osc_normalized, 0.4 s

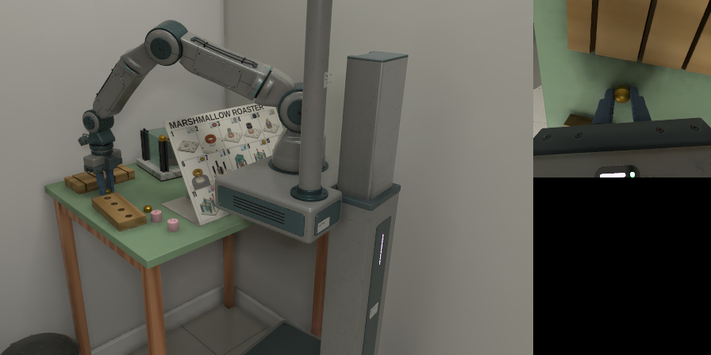R 610 251 16, 0 0 -100, 16 -99 0, 23. Base. Camera -640 1029 617, 57 -73 -37, -78 -62 2

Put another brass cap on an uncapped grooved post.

[0.022, -0.048, 0.319, 0.000, 0.000, 0.000, 1.00, 0.000, 0.000, 0.000]
